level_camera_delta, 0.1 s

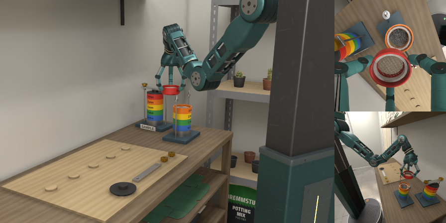R 20 274 1505, 0 100 1, 1 1 -100, 75, tips 0 -45 152, 40 23 152, -40 23 152. Base. Camera 509, 0 25 97, 100 -2 0

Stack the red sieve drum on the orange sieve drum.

R540487503500500500485t500511498i484491496m516491496 B500500500
